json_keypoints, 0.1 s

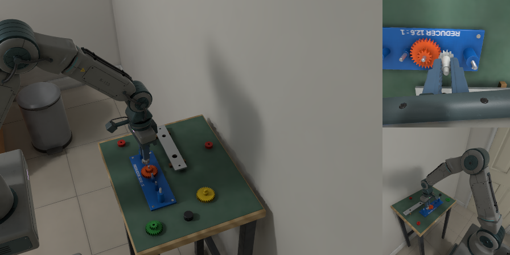R 532 8 64, 1 0 -100, -12 99 0, 11. Base. Camera 333 -948 1014, 26 70 -66, 93 -37 -2
{"arm": {"points": [530.6, 8.2, 184.2, 533.5, -7.4, 64.3, 529.8, 23.7, 64.2]}, "base": [0.0, 0.0, 0.000]}

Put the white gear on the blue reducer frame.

{"arm": {"points": [530.6, 8.3, 179.0, 532.9, -1.7, 59.0, 530.5, 18.2, 59.0]}, "base": [0.1, 0.0, 0.000]}
